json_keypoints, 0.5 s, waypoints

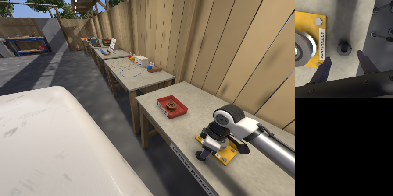R 586 25 73, 1 -1 -100, -100 -10 -1, 64. Base. Camera 233 61 537, 58 56 -59, 69 -72 0
{"arm": {"points": [585.6, 25.7, 192.9, 628.1, 28.9, 73.1, 544.7, 20.9, 72.6]}, "base": [0.0, 0.0, 0.000]}

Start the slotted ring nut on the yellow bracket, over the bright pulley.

{"arm": {"points": [585.6, 25.7, 172.2, 619.6, 50.1, 52.2, 552.6, -0.3, 52.2]}, "base": [-0.2, 0.1, 0.000]}
